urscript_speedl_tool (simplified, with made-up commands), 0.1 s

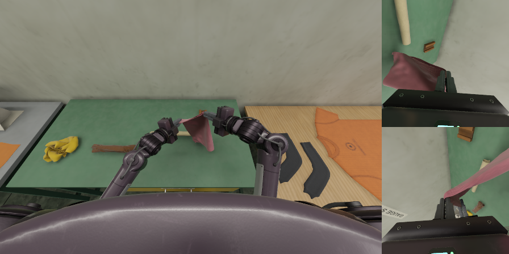R 72 445 366, -61 40 69, -6 84 -54, 2. L -59 520 383, 46 36 81, -21 -85 49, 3. Base. Head 0 56. Camera 1643, 0 83 56, 100 0 0

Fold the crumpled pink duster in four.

right: speedl(in_tool([-0.002, -0.013, -0.008, 0.00, 0.00, 0.00]), a=5)
right: rq_move(250)
left: speedl(in_tool([-0.016, 0.072, -0.061, -0.07, 0.31, 0.41]), a=5)
left: rq_move(254)
set_base([0.000, 0.000, 0.00])
set_head([0.00, 0.00])
